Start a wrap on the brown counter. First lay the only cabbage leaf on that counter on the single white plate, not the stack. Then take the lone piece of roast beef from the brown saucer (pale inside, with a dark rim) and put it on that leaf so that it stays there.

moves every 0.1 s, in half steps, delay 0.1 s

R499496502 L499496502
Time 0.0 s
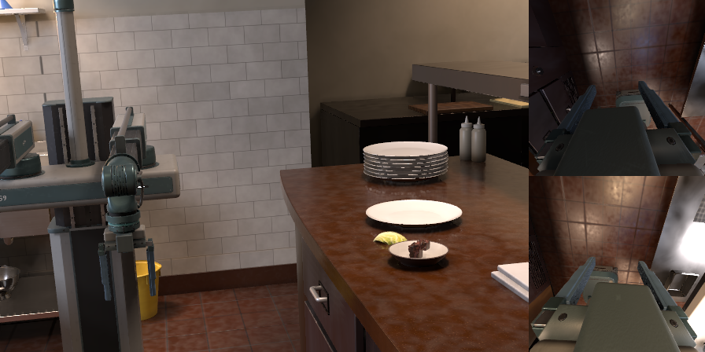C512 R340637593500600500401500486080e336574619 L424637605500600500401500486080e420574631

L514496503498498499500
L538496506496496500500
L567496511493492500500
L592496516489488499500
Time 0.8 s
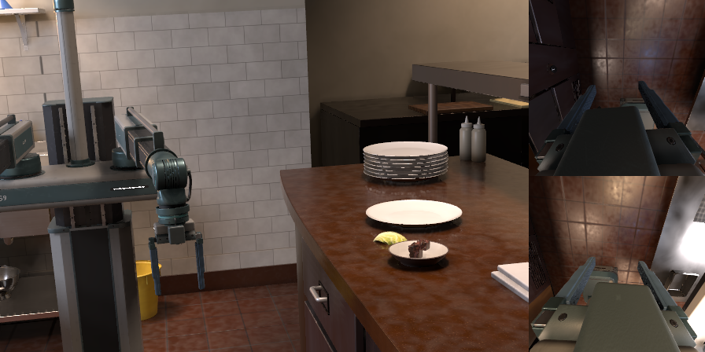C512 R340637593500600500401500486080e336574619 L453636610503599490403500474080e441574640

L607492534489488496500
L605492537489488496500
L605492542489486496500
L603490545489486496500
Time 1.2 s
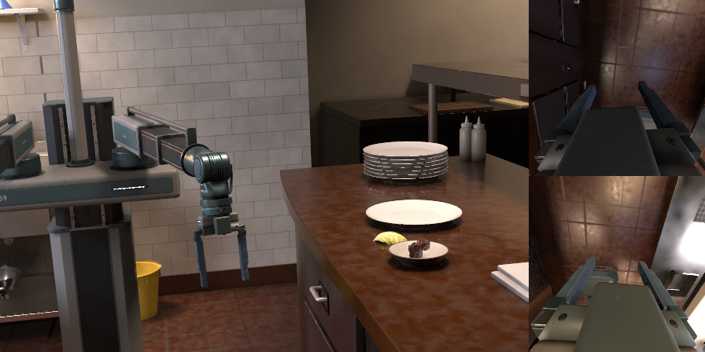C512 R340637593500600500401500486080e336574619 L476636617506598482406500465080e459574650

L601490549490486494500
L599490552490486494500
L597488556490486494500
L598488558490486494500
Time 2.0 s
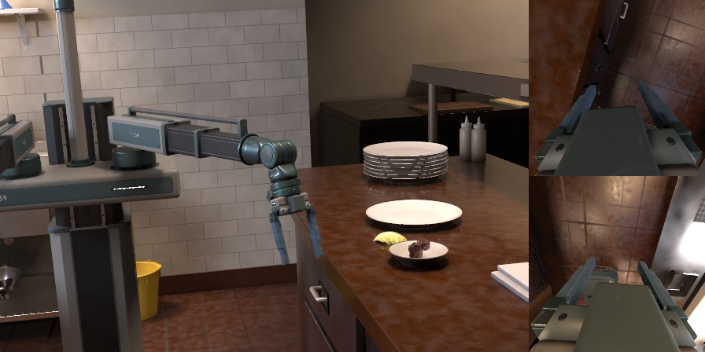C512 R340637593500600500401500486080e336574619 L519633641518593469415499447080e489574677

R499496502 L586486575491486492500
L581484576491486492500
L579484580491486492500
L577484583492486491500
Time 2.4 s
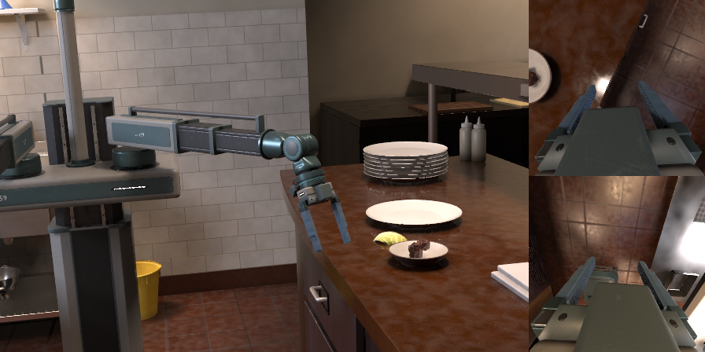C512 R341637593500600500401500486080e336574619 L538630656527590465421500439080e500574693

L574484584492486491500
L570482586492486491500
L568482590492486491500
L565482592492486491500
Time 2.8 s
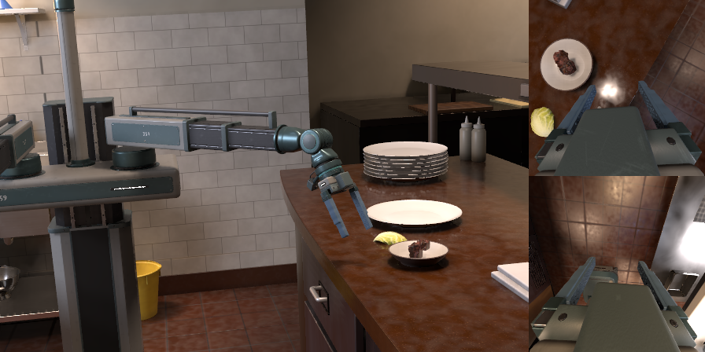C512 R341637593500600500401500486080e336574619 L554628675536585463428500431080e509574710

L561482595492486491500
L559480598492486491500
L555480601492486491500
L551480600492486491500
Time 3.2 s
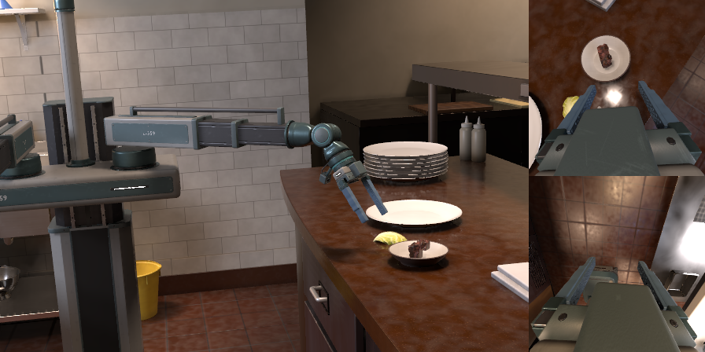C512 R341637593500600500401500486080e336574619 L568624695545580461435500424080e515574728

L546480600493486489500
L544478604494486490500
L535480592494488490500
L524484571495490493500
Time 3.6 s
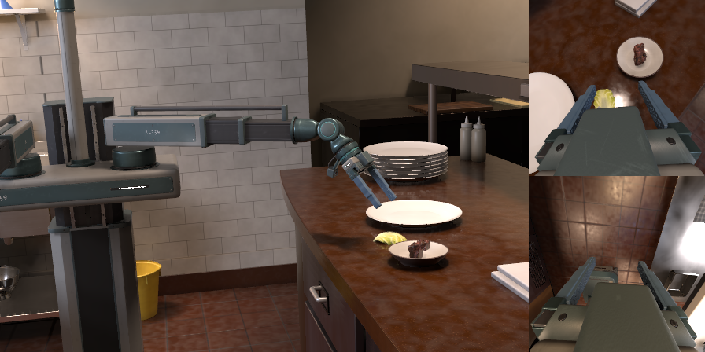C512 R341637593500600500401500486080e336574619 L578621717555575462443500418080e519574746

L513490542498494496500
L505494519499496497500
L501496505
hold
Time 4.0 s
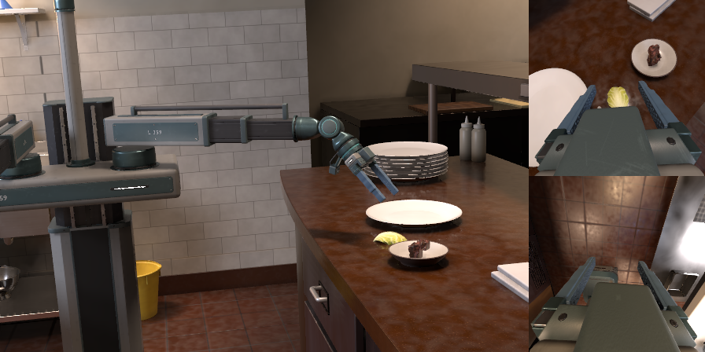C512 R341637593500600500401500486080e336574618 L581620724558573463446500416080e520574754

hold
hold
R499502502 L496500502
R499514502e500518500 L496514502e500518500
R499530502e500534500 L499530502e500534500
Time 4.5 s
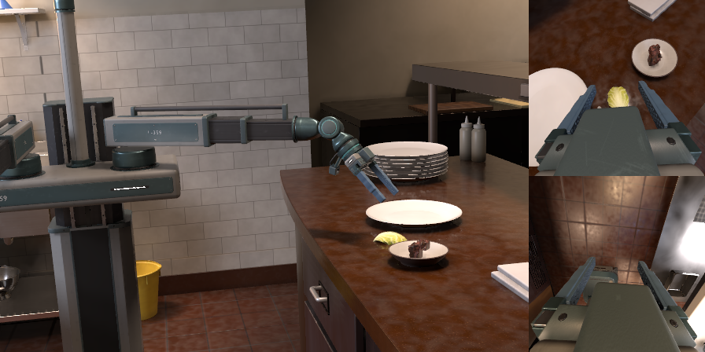C512 R341637593500600500401500486080e336574618 L581620725558572463447500415080e520574754

R497546501e499542502 L499544502e504542498
R497554501e499544502 L497554501e506544497
R496556502e499544502 L497554501e506544497
R498556503e499544502 L499550502e504544498
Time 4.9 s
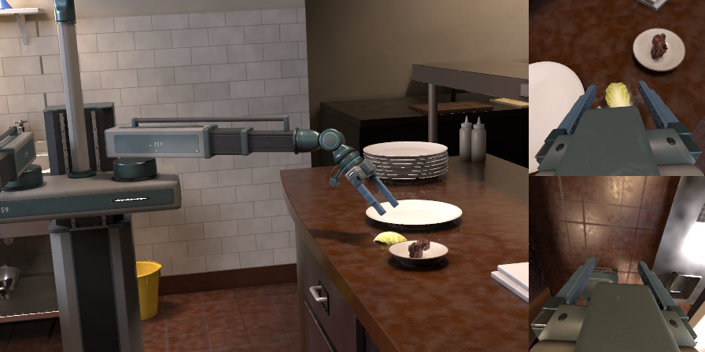C512 R341647593500600500401500486080e336582618 L581630724557574464447500415080e520582754

R499554502e500544500 L498546503e500544500
R499550502e500544500 L496544502e499544502
R499542502e500544500 L497536501e496544502
R499526502e500528500 L499520502e496528502
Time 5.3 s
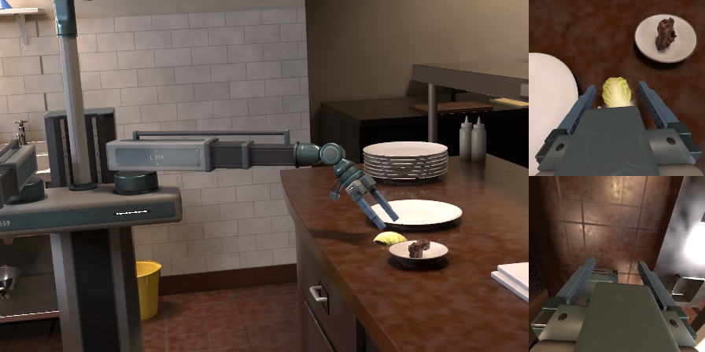C512 R341657593500600500401500486080e336592618 L581640724558573464447500415080e520592754

hold
hold
hold
hold
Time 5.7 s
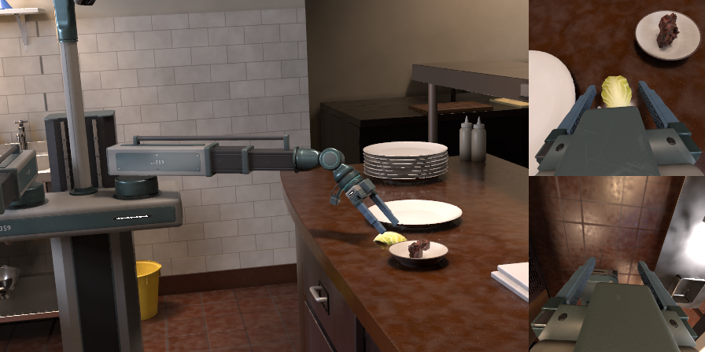C512 R341659593500600500401500486080e336596618 L581642725558572463447500415080e520596754

L498508503503500506500
L496518507508498514500
L496526507511498518500
L496528507512498519500
L497520505510500515500
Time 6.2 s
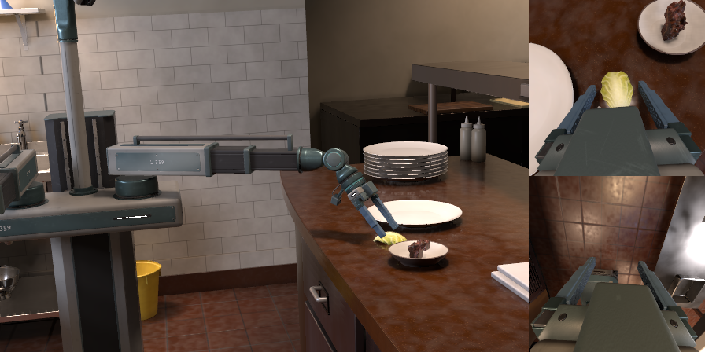C512 R341659593500600500401500486080e336596618 L581646725553579467447500415080e523596753

L496510502506500510500
R496496502 L496504502
hold
hold
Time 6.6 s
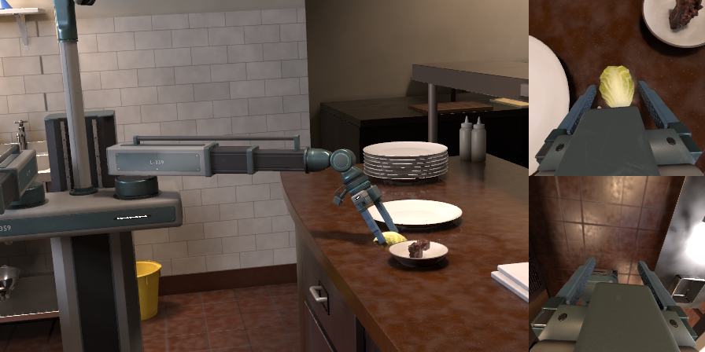C512 R341659593500600500401500486080e336596619 L581649726546584472448500415080e527596751

L497496501500500500460
L499496502500500500460
L499496502500500500460
L498496503500500500460
L496496502500500500490
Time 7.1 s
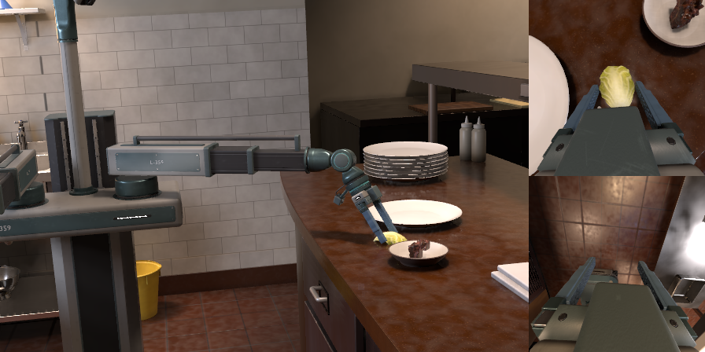C512 R341659593500600500401500486080e336596619 L581649726546584472448500415062e527596750

L497496501500500500490
L499496502500500500495
L499496502
hold
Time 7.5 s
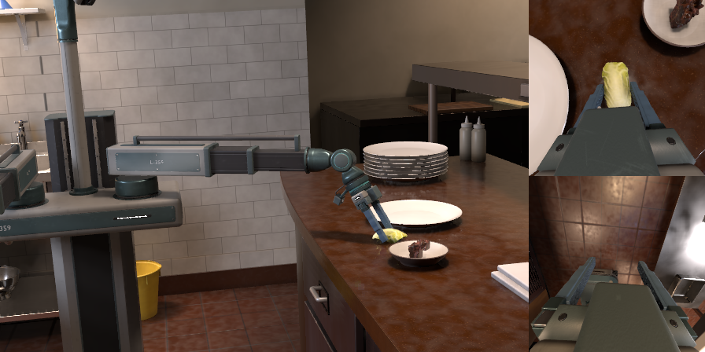C512 R341659593500600500401500486080e336596619 L581649726546585472448500415052e527596750

hold
hold
hold
L497494501498500499500
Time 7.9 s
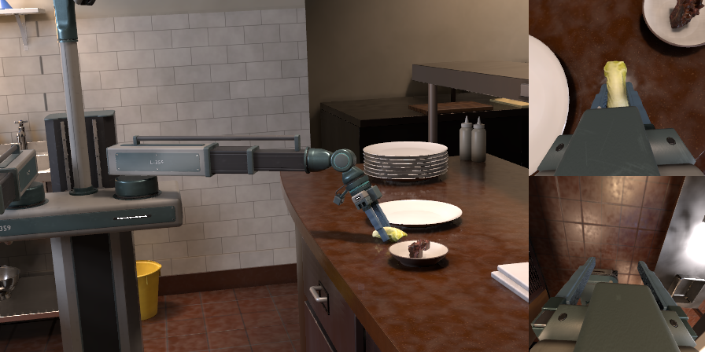C512 R341659593500600500401500486080e336596619 L581649726546585472448500415032e527596750

L499486502495500493500
L499474502490500485500
L499460502486500476500
L499450502484500472500
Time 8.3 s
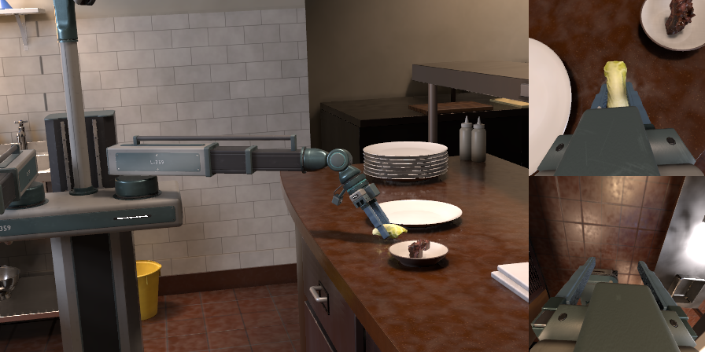C512 R341659593500600500401500486080e336596619 L581646726552579468448500415032e525596752

L498452503484500475500
L498460503489500480500
L499476502493500489500
L499488502498500496500
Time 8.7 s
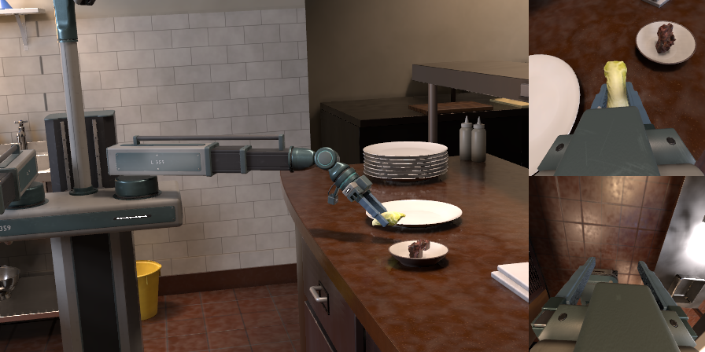C512 R341659593500600500401500486080e336596619 L581638726564566461448500415032e516596757

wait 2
L497496501
hold
L502494508498498499500
L509488524498492496500
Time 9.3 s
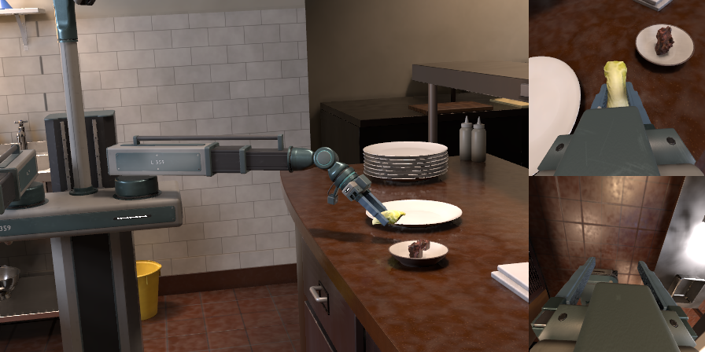C512 R341659593500600500401500486080e336596619 L581637726564566461448500415032e516596757

L521482544497484494500
L532480564496476491500
L541484581497470494500
R499498502 L544492592498466496500
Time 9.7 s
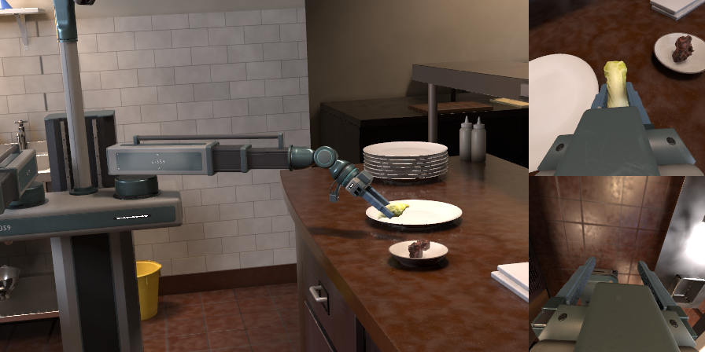C512 R341659593500600500401500486080e336596619 L587635736572562468460500408032e516596761

L544496592500464500500
L546498593500464500500
L544506585501468505500
L539520580502470513500
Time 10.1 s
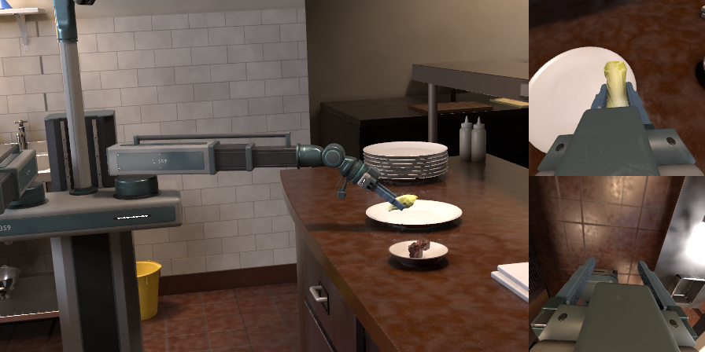C512 R341659593500600500401500486080e336596619 L597635756578562487484499401032e522596767

L533532572502472520500
L532536569501474523500
L526534559501478523500
L517528542499484522500
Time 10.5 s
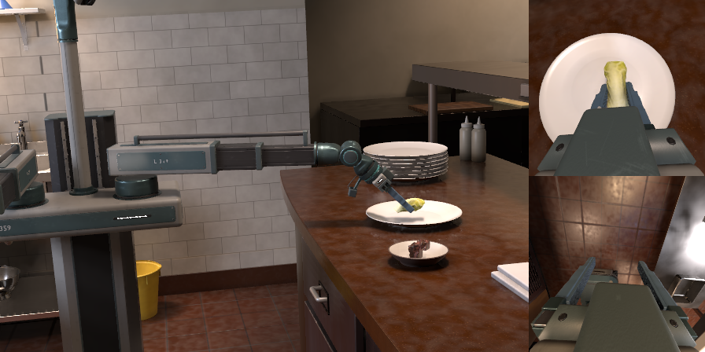C512 R341659593500600500401500486080e336596619 L605642771568573503504499400032e534596772

L509520524499490518500
L503512511500496512500
L498504503499500506540
L496500500499500502540
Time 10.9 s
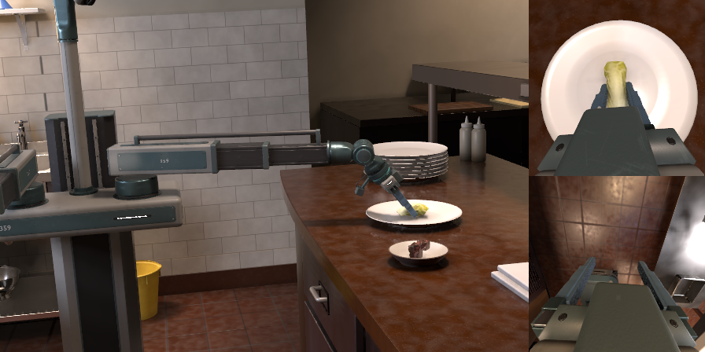C512 R341659593500600500401500486080e336596619 L607647775559580506511500401032e544596774

L497496501500500500540
L498496499500500500540
L497496501500500500536
hold
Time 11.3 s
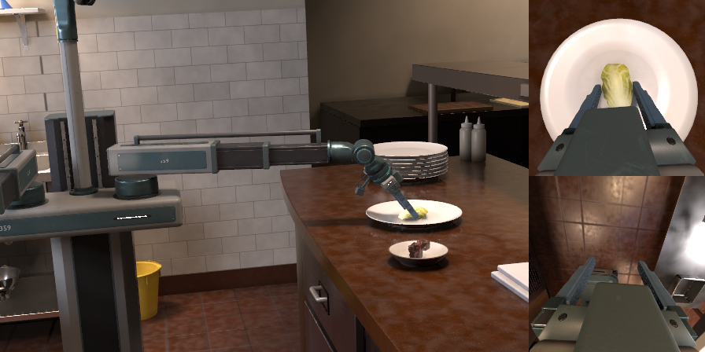C512 R341659593500600500401500486080e336596619 L607647775559581506511500401066e544596774

hold
hold
hold
hold
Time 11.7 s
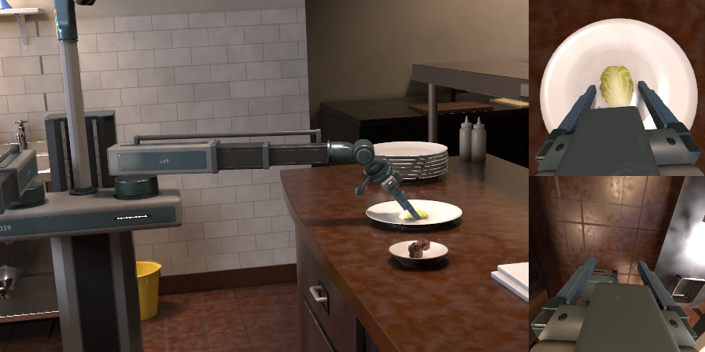C512 R341659593500600500401500486080e336596619 L607647775559581506511500401080e544596774

L499492502500500496500
L499484502500500491500
L499472502501500482500
L497458501503500474500
